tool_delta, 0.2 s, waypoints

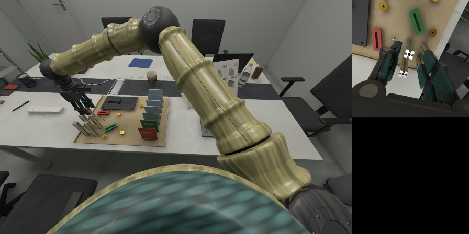R -493 514 476, 2 100 0, -5 0 -100, 42. Base. Head -15 51. Camera 710, 0 78 63, 100 0 0

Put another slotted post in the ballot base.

R491500513501499500500 B500500500 E500500
